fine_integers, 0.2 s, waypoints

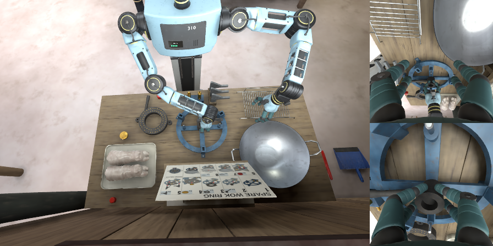R 404 91 820, -8 -10 -99, 100 2 -9, 11, tips 20 -14 126, 19 14 128, -19 28 131, -19 -32 132. L 399 377 979, 0 -26 -96, 100 1 0, 83, tips 19 50 131, 19 -50 131, -19 -50 131, -19 50 131. Base. Camera 765 21 1831, -35 -4 -93, 3 100 -5
40441,9092,82021,21772,22384,-2082,1133,2010,-1393,12632,1857,1360,12770,-1857,2818,13112,-1857,-3226,13168,39945,37656,97938,20713,20854,-2743,8331,1857,4990,13126,1857,-4961,13111,-1857,-4961,13111,-1857,4960,13112,0,0,0

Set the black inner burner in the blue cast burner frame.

40526,9093,81948,22275,21923,-2109,0,1813,211,11837,1857,-1735,10756,-1857,-1990,10307,-1857,1973,10174,39975,37661,97928,20717,20859,-2737,8351,1857,5004,13063,1857,-4973,13106,-1857,-4972,13106,-1857,4969,13107,-2,2,-3
